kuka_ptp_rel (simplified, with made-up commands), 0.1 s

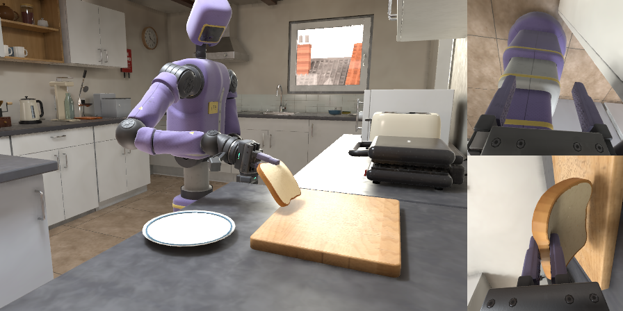R joints -14 54 0 116 -17 -32 -19, 405 -330 539, 96 -17 -21, -21 4 -98, 10. L joints 10 0 -50 96 6 -101 51, 224 -31 341, 0 0 -100, 0 -100 0, 68. Torso joints 433. Camera 650 -1074 708, -41 89 -18, 91 42 0

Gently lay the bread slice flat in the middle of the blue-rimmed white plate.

R: GRIP(10.0)
